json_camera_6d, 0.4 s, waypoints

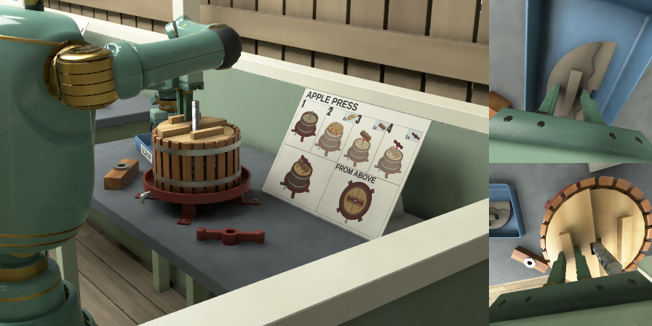R -153 -123 1762, 0 95 31, 60 25 -76, 17. L -225 -49 2105, 1 95 31, 91 -13 38, 40. Base. Camera 1404, 0 -95 -32
{"right": {"position": [-0.153, -0.123, 1.762], "rotation": [0.801, -0.186, 0.569, 0.599, 0.250, -0.761], "gripper": 0.017}, "left": {"position": [-0.225, -0.049, 2.105], "rotation": [-0.403, -0.284, 0.870, 0.915, -0.132, 0.381], "gripper": 0.040}, "base": [0.000, 0.000, 0.000]}

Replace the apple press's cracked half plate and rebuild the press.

{"right": {"position": [-0.153, -0.115, 1.766], "rotation": [0.801, -0.186, 0.569, 0.598, 0.250, -0.761], "gripper": 0.000}, "left": {"position": [-0.225, -0.049, 2.105], "rotation": [-0.403, -0.285, 0.870, 0.915, -0.132, 0.381], "gripper": 0.040}, "base": [0.000, 0.000, 0.000]}
